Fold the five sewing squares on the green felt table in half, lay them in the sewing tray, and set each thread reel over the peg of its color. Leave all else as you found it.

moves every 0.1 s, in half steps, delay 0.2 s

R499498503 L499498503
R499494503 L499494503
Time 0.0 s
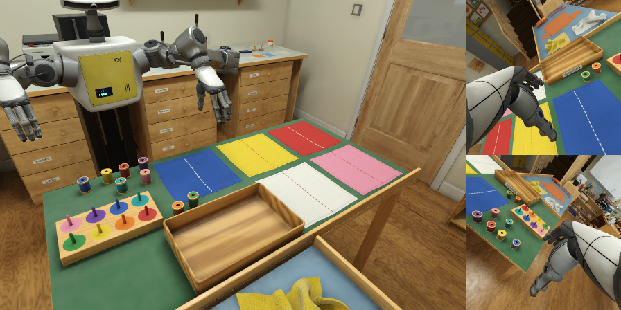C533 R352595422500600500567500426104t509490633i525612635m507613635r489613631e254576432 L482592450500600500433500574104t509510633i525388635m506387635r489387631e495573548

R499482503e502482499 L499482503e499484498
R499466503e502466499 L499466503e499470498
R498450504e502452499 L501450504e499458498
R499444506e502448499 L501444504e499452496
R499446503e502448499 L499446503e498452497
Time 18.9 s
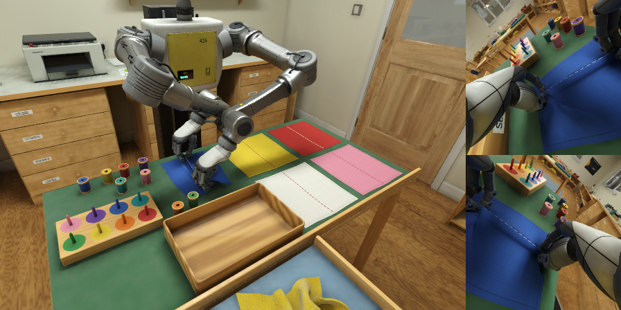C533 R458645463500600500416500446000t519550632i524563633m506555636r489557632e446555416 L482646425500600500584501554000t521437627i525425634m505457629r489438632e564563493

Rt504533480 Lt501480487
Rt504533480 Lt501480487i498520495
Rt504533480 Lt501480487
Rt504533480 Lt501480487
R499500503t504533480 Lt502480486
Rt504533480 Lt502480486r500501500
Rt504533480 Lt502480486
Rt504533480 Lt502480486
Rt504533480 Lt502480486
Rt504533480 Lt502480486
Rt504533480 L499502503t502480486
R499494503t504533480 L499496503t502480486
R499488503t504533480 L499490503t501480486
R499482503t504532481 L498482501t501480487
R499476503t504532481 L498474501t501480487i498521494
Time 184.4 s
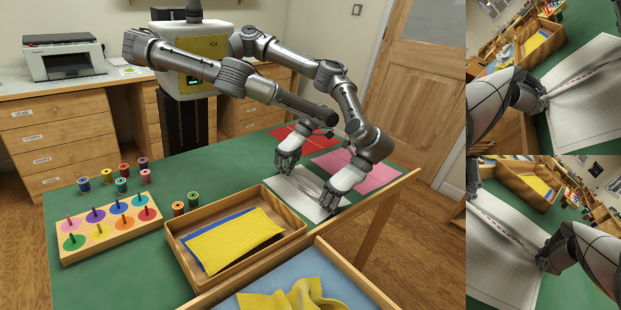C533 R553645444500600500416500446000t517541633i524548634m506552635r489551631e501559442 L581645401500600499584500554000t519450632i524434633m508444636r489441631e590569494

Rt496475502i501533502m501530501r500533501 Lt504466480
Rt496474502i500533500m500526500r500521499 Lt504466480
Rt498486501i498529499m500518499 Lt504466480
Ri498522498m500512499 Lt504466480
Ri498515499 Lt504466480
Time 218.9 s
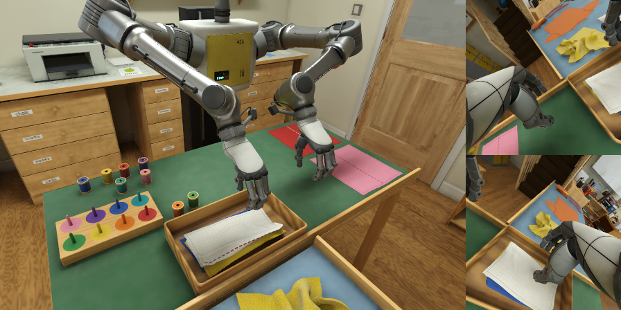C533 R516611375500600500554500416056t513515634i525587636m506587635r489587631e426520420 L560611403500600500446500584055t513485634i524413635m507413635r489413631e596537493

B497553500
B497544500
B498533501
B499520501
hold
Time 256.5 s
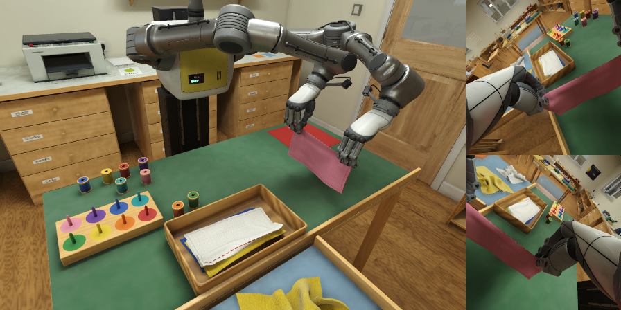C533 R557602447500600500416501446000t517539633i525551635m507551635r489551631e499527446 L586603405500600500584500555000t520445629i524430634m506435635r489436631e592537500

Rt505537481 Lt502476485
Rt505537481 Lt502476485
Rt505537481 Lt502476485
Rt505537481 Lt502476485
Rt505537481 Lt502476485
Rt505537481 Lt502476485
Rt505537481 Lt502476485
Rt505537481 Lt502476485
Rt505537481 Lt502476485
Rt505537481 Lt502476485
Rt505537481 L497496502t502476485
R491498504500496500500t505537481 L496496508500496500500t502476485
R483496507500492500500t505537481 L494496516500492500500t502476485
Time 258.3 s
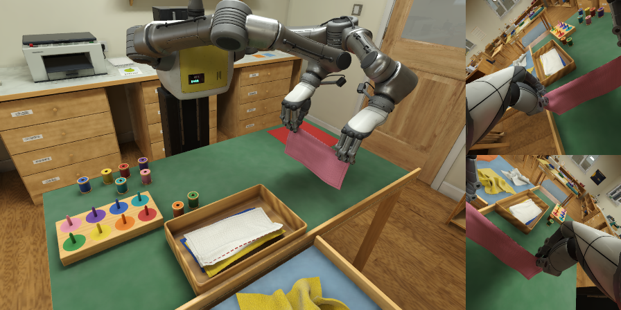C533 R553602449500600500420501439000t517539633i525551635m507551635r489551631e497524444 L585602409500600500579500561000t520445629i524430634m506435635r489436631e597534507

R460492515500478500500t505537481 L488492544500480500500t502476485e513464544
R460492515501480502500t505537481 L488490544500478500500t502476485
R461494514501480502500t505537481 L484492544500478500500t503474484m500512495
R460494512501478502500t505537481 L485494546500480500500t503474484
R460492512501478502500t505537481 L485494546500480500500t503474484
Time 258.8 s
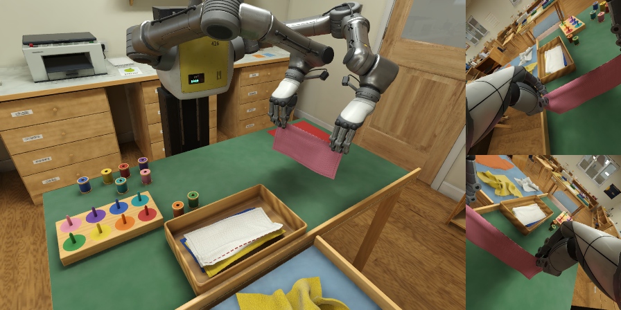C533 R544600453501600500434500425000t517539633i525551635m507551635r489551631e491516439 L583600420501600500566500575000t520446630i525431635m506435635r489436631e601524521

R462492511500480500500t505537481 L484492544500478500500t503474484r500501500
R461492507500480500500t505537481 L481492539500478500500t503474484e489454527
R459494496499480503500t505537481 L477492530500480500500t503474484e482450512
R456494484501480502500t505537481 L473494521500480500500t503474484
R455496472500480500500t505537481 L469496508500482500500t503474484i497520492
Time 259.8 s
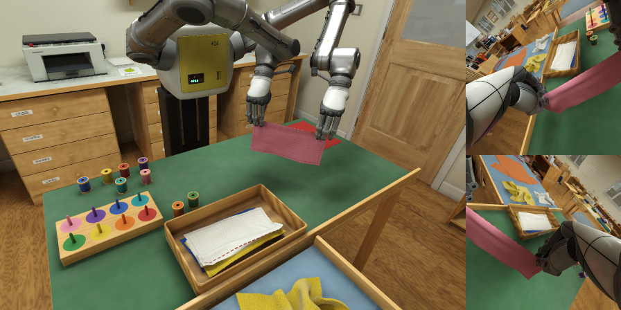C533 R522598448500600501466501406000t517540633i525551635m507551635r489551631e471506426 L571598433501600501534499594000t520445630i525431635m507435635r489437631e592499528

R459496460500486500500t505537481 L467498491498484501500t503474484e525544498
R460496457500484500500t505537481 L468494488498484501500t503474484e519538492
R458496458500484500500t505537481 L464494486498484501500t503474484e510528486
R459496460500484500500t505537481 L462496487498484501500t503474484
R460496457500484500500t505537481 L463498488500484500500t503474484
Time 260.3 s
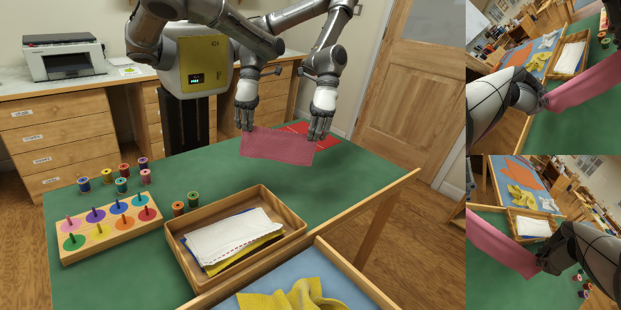C533 R513598438500600500479500402000t517540633i525552635m507551635r489551631e459504420 L564598430500600500521499598000t520445630i525431635m507435635r489437631e596505528

R461496459498484501500t505537481 L463496488499484498500t503474484
R460496457498484501500t505537481 L462496487499484498500t503474484
R462496458500484500500t505537481e431494483 L462496487500484500500t503474484
R464496457500484500500t505537481 L464496486500484500500t503474484
R466496456500484500500t505537480 L463498484500484500500t503474484
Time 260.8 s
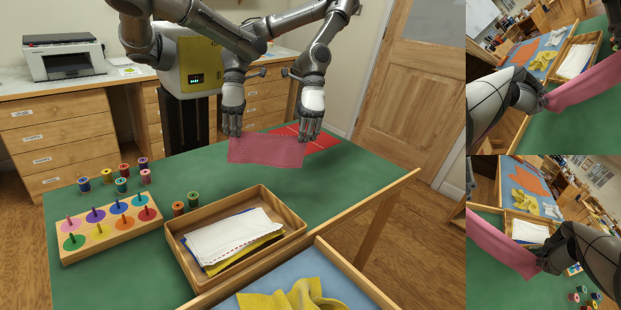C533 R503597427499600500493500400000t517540633i525552635m507551636r489551631e442503414 L555597426501600500507500600000t520445630i525431635m507435635r489437631e596509522

R467498455500484500500t505537480 L466500484500484500500t503474484
R469498453500484500500t505537480 L466498482498484501500t503474484
R471498452499484498500t505537480 L468498481497484499500t503474484e476500461
R471498452499484498500t505537480 L469498482499484498500t503474484e472498458
R471498452499484498500t505537480 L466498482500484500500t503474484e472500458
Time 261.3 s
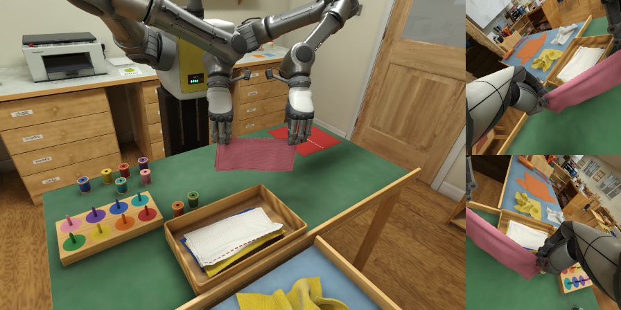C533 R495597414499600501508501400000t517540633i525552635m507552636r489551631e424503411 L546597421500600500492500600000t520445630i525431635m507435635r489437631e593511514

R472496451500484500500t505537480 L464498483500484500500t503474484
R472498451500484500500t505537480 L465498480500484500500t503474484
R472498451499484498500t505537480 L465498480499484498500t503474484
R474498450499484498500t505537481 L465498480499484498500t503474484
R475496452498484501500t505537481e453510505 L463498481500482500500t503474484
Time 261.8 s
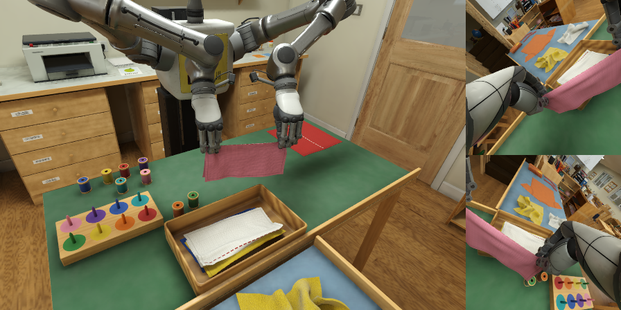C533 R488597401499600501523501403000t517540633i525552635m507552636r489551631e406506410 L537597416500600500477500597000t520445630i525431635m507436635r489437631e585510503

R475498452498482501500t505536480e454510507 L465498480500482500500t503474484
R475498452499482498500t505536481e454514507 L464500483500482500500t503474484
R475498452499484498500t505536481e456516506 L463498481499484498500t503474484
R477498451500484500500t505536481e463516506 L462498479499484498500t503474484
R478500450500484500500t505536481e469518504 L464502476498484501500t503474484
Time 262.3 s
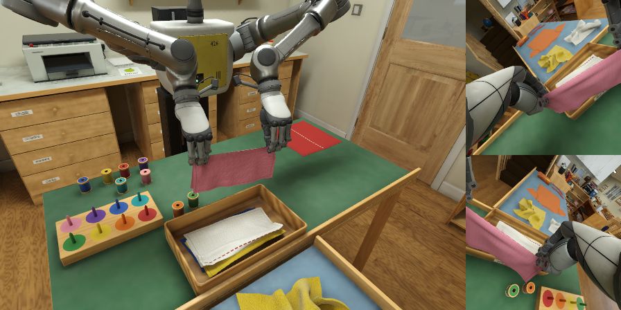C533 R481597388499600500538500408000t517541633i525552635m507552636r489551631e392509412 L527597410500600500462500593000t520445630i525431635m507436635r489437631e575510493

R481506450499484498500t505536481e474520501 L467506476498484501500t503474484
R483514453499486498500t505536481e483520497 L473516477500486500500t503474484
R488524460500488500500t505536481e496518493 L477524479499488498500t503474484
R494532473500492500500t505536481 L487532484499492498500t503474484
R500534486t505536481 L494534492t503474484
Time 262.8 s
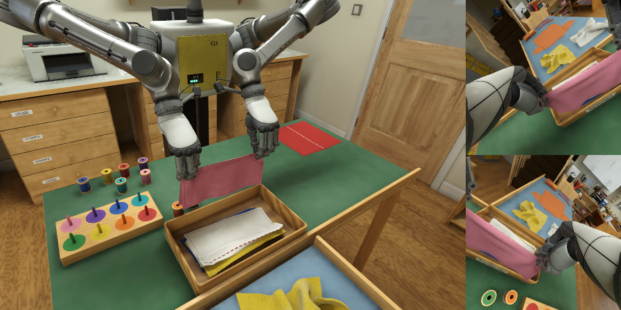C533 R475599374499600500551500414000t517541633i525552635m507552636r489551631e384513413 L518599403500600500450500586000t520445630i525431635m507436635r489437631e564511483

R501528494t505536481 L501528497500498500500t503474484
R502516499t505536481 L503520501t503474484e494512492
R501506502t505536481 L502508503t503474484
Rt505536481 Lt503474484
Rt505536481 Lt503474484
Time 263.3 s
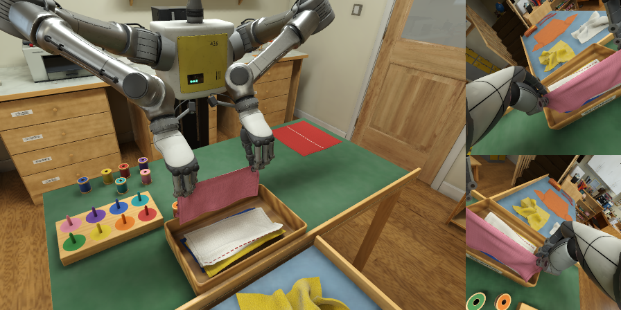C533 R474606370499600500554501416000t517541633i525552635m507552636r489551631e385517411 L516607400501600501446500584000t520445630i525431635m507436635r489437631e560517479

Rt505536481 Lt503474484
Rt505536481 Lt503474484
Rt505536481 Lt503474484
Rt505536481 Lt503474484
R499498503500498500500t505536481 Lt503474484
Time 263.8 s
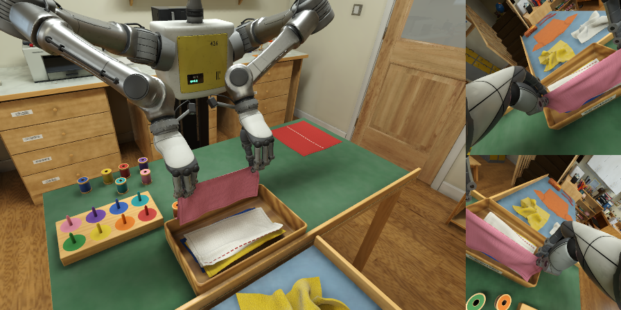C533 R474607370499600500554500416000t517541633i525552635m507552636r489551631e385517411 L516607400501600500446500584000t520445630i525431635m507436635r489437631e560516479

Rt505536481 Lt503474484
Rt505536481 Lt503474484
Rt505536481 Lt503474484
Rt505536481 Lt503474484
Rt505536481 Lt503474484
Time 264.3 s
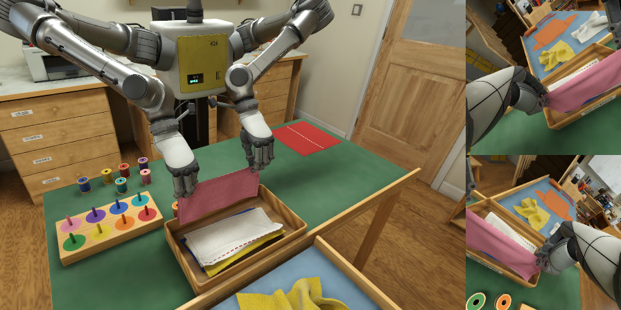C533 R474607370500600500554500416000t517541633i525552635m507552636r489551631e385517411 L516607400501600500446500584000t520445630i525431635m507436635r489437631e560516479

Rt505536481 Lt503474484
Rt505536481 Lt503474484
Rt505536481 Lt503474484
Rt505536481 Lt503474484
Rt505536481 Lt503474484
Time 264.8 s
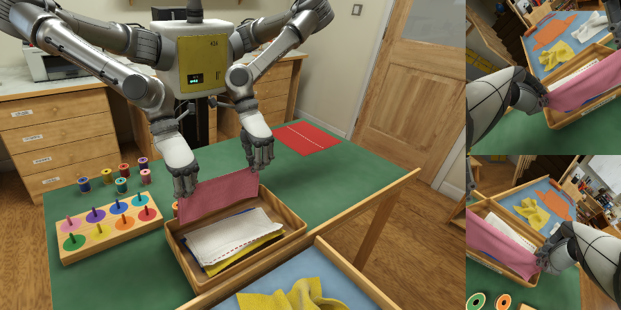C533 R474607370500600500554500416000t517541633i525552635m507552636r489551631e385517411 L516607400501600500446500584000t520445630i525431635m507436635r489437631e560516479

Rt505536481 Lt503474484
Rt505536481 Lt503474484
Rt505536481 Lt503474484
Rt505536481 Lt503474484
Rt505536481 Lt503474484
Rt505536481 Lt503474484
Rt505536481 Lt503474484
Rt505536481 Lt503474484
Rt505536481 Lt503474484
Rt505536481 Lt503474484
Rt505536481 Lt503474484
Rt505536481 Lt503474484
Rt505536481 Lt503474484
Rt505536481 Lt503474484
Rt505536481 Lt503474484
Rt505536481 Lt503474484
Rt505536481 Lt503474484
Rt505536481 Lt503474484
Rt505536481 Lt503474484
Rt505536481 Lt503474484
Rt505536481 L502500503t503474484
R501502502t505536481 L502502503t503474484
R502506503t505536481 L504506502501500502500t503474484
R501510502503500501500t505536481 L504510499t503474484
R503514501504500502500t505536481 L506514498502500503500t503474484
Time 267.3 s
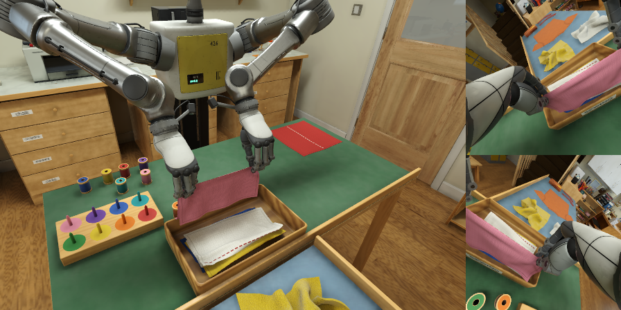C533 R475607369500600500554500416000t517541633i525552635m507552636r489551631e385517411 L516607400501600500446500584000t520445630i525431635m507436635r489437631e560517479

R504518499t505536481 L504518499502500503500t503474484
R506520501504498502500t505536481 L506520498502500503500t503474484
R504518499504498502500t505536481 L506518498502500503500t503474484
R505516497504500502500t505536481 L507518496505500504500t503474484
R506516494504500502500t505536481 L508516494t503474484
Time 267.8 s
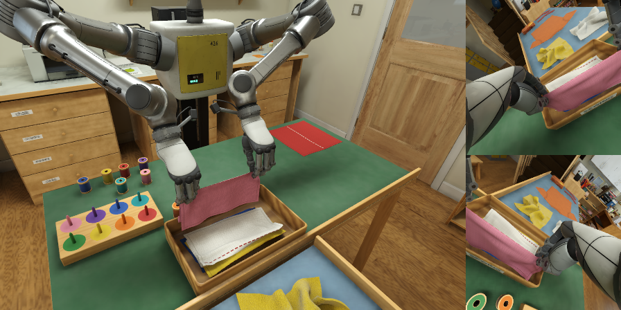C533 R475611369498600503554504416000t517541633i525552635m507552636r489551631e388519409 L517611399498600502446497584000t520445630i525431635m507436635r489437631e561520478

R508514490504500502500t505536481 L509514492504500502500t503474484
R509512489502500503500t505536481 L509512489504500502500t503474484
R511508488502500503500t505536481 L511510488502498503500t503474484
R511508488t505536481 L513508487501498502500t503474484
R510506486503500501500t505536481 L513506487501500502500t503474484
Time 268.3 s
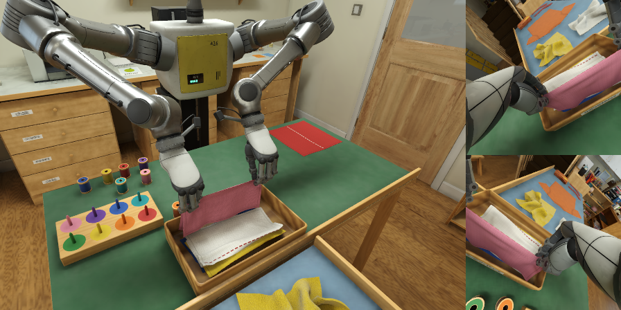C533 R477616367496600507554508416000t517541633i525552635m507552636r489551631e392521407 L519616397496600507447492584000t520445630i525431635m507436635r489437631e561524476

R510506486503500501500t505536481 L512506485501500502500t503474484
R510508486t505536481 L510508486501500502500t503474484e492514491
R510510486501500502500t505536481 L511508488501500502500t503474484e492514491
R510510486501500502500t505536481 L511508488503500501500t503474484e494514494
R511508488501498502500t505536481 L511510488503500501500t503474484e493518493
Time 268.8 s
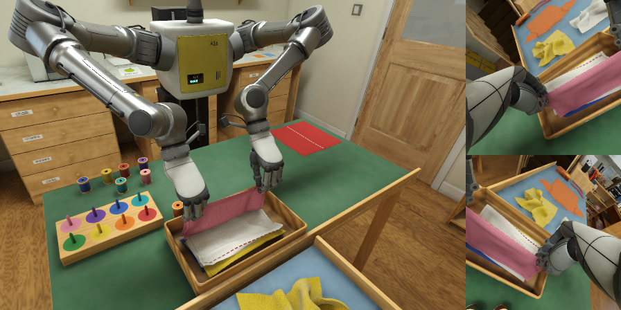C533 R480618362494599509554511417000t517541633i525552635m507552636r489551631e396524405 L522619392494599509446489584000t520445630i525431635m507436635r489437631e561527475

R509508489501500502500t505536481 L509510489501500502500t503474484e493516493
R508508490501500502500t505536481 L509508492501500502500t503474484
R507506493t505536481 L509506492t503474484
R504504495500500500500t505536481 L507506496t503474484
R502502499t505536481 L504502499t503474484
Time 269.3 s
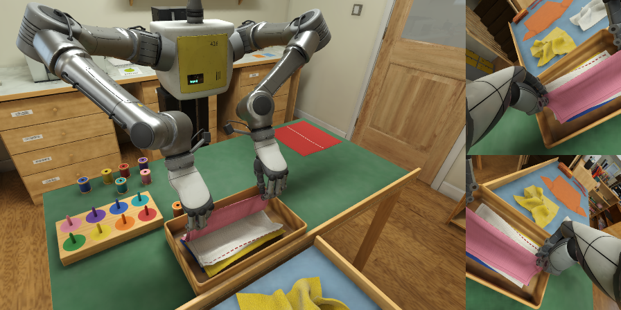C533 R482622359493599511554513417000t517541633i525552635m507552636r489551631e401527403 L524622389493599511447487583000t520445630i525431635m507436635r489437631e560530474

R501498502500500500500t505536481 L501498502500500500500t503474484
Rt505536481 Lt503474484i497521492
Rt505536481 Lt503474484
Rt505536481 L502498503t503474484
Rt505536481 Lt503474484i498521492
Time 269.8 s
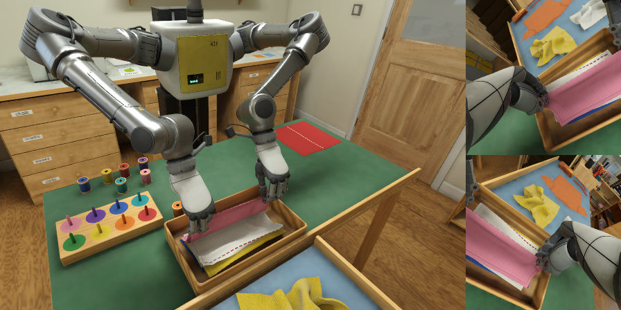C533 R483622357493599512554514417000t517541633i525552635m507552636r489551631e402528403 L525623387492599511447486584000t520445630i524431635m507436635r489437631e559531473

Rt505536481 Lt503474484
Rt505536481 Lt503474484
R499498503t505536481 Lt503474484
Rt505536481 Lt503474484
Rt505536481 Lt503474484r500501500
Rt505536481 Lt503474484
Rt505536481 Lt503474484m499513494
Rt505536481 Lt503474484
Rt505536481 Lt503474484
Rt505536481 Lt503474484
Rt505536481 Lt503474484
R501498502t505536481 Lt503474484
R502500499t505536481 L503500501t503474484
R503502498501500502500t505536481 L505502497501500502500t503474484
R504504495t505536481 L507506496t503474484
R506508491501500502500t505536481 L509508492501498502500t503474484
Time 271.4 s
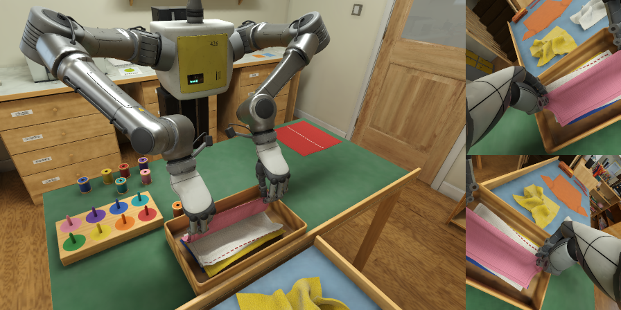C533 R483623357493599512554514417000t517541633i525552635m507552636r489551631e402528403 L525623387492599511447486584000t520444630i525431635m507436635r489438631e559532473

R508510490503500501500t505536481 L511510491t503474484
R508512487t505536481 L509510489503500501500t503474484
R508512487501500502500t505536481 L509512489503500501500t503474484
R508514490501500502500t505536481 L509512489501500502500t503474484
R508514490501500502500t505536481 L511512491501500502500t503474484
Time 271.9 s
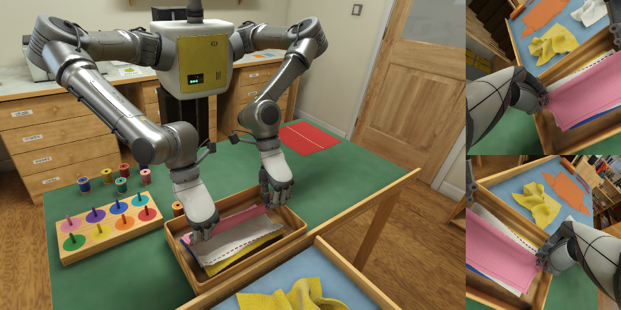C533 R485626354491599514553516417000t517541633i525552635m507552636r489551631e405532401 L527626384491599514447484583000t520444630i525431635m507436635r489438631e558535472

R508514490t505536481 L511514491t503474484
R508514490t505536481e518520495 L511514491501500502500t503474484
R507514488501500502500t505536481e521518496 L509514492t503474484
R508514490t505536481 L507514493t503474484
R507516493t505536481 L507514493501498502500t503474484
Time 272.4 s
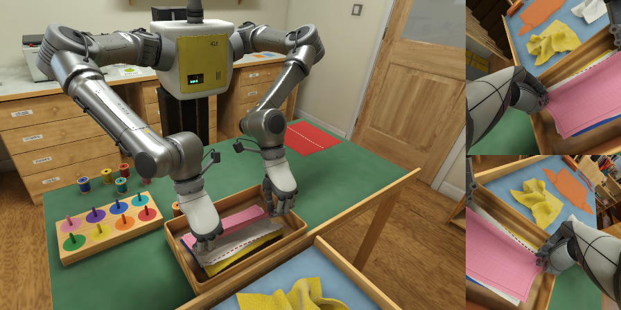C533 R487631350490598516553519417000t517541633i525552635m507552636r489551631e410536400 L529630380490598515447481583000t520444630i525431635m507436635r489438631e556541470

R506518494500500500500t505536481 L507516493t503474484
R506518494503500501500t505536481 L506514494t503474484
R504514495t505536481 L507514496500500500500t503474484
R502512496t505536481 L506512498t503474484
R502508499t505536481 L504508499t503474484
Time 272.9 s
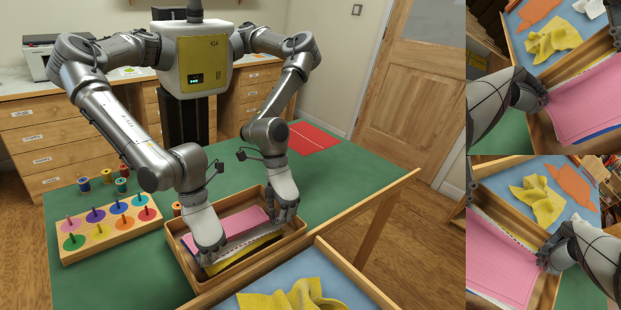C533 R489635348489598518553521418000t517541633i525552635m507552636r489551631e414541399 L531634378489598517447480582000t520444630i525431635m507436635r489438631e554545469

R503504501t505536481 L503502501500500500500t503474484
R501500502t505536481 L501500502t503474484
Rt505536481 Lt503474484
Rt505536481 L501498504500500500500t503474484
Rt505536481 Lt503474484
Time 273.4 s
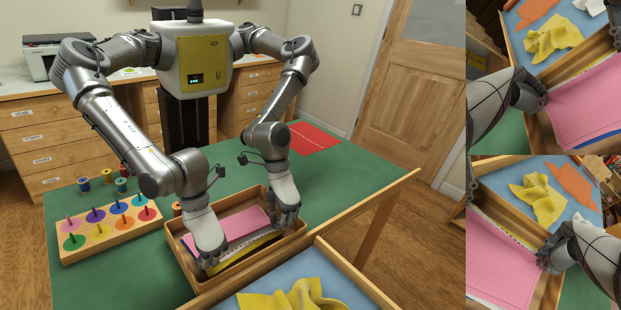C533 R490637347489598518553521418000t517541633i525552635m507552636r489551631e414543399 L531636377488598517447479582000t520444630i525431635m507436635r489438631e554547469

Rt504535482i493478488m498487492r500501500 Lt503475484
Rt502523490i496490495m499498497r500508501 Lt500488493i498513496m499505497r500494501
R498496504500498500500t498498499i501515502m500512499r500519502 L502496503502502499500t496516502i499498499m499491499r500489500
Rt496478502i500523501m501530500r500529501 Lt494535504i500487501m500485500r500485500
R497496507t495473502i500525500m500529501r500521499 Lt493539504i500484501m500482500
R500494507t496479501i500521499m499519500 Lt496525502i501488501r500488500
Rt499493500i500510499r500506499 L499496503t499509500
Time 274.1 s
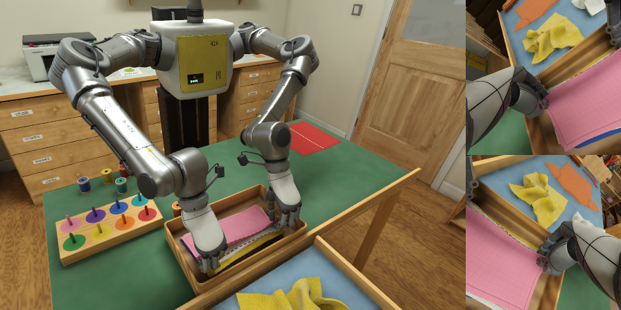C533 R489637347489598518553521418011t517538633i525564636m507565635r489570633e414543399 L532636377489598518447479582014t517458632i524428634m506428635r489428632e553547469

R501494504t500499500m500504500 L499496503
L499496503i500501500
R501494502
Rm500502500 L501494504
R501492504 L501492504
